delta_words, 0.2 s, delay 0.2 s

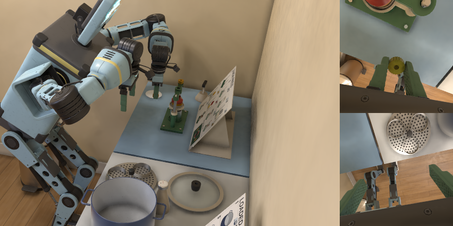R -83 803 1354, 0 100 0, -18 0 -98, 110. L 24 953 1681, -1 100 0, 1 0 -100, 27. Base. Camera 1132, 5 53 85, 100 -9 0

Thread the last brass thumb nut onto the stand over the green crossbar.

R right 0 L right 62 up 51 near 5 ccw 43 close 6 B500500500
